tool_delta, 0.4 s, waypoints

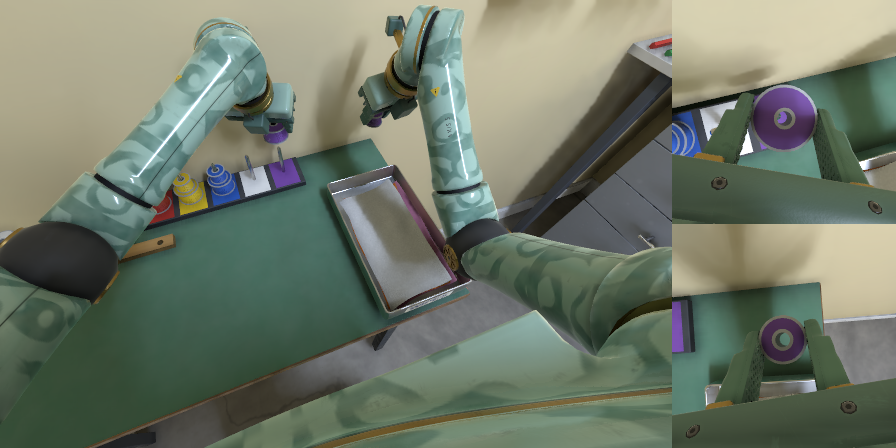R 78 382 503, -23 87 44, 88 0 47, 34. L -120 379 468, 5 86 50, 100 0 -8, 49. Base. Head -20 57. Camera 524, 0 84 54, 100 0 0

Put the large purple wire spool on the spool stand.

R500500500500500500466 L488498525499500501490 B500500500 E500500
